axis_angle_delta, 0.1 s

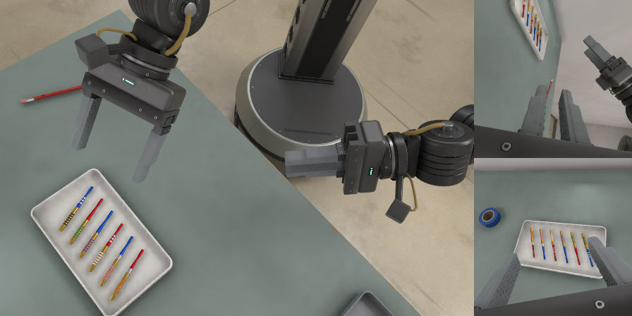R 673 -502 177, 67 -31 -67, -42 -91 0, 82. L 645 -249 141, 6 -97 -25, -27 -26 93, 16. Camera 875 -381 636, -42 9 -90, -4 99 11

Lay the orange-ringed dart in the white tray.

right position: -2.1 -0.9 2.1; rotation: -0.70 -0.71 -0.12 0.4; gripper: 10.5
left position: 0.0 0.0 0.0; rotation: 0.55 0.07 0.83 0.1
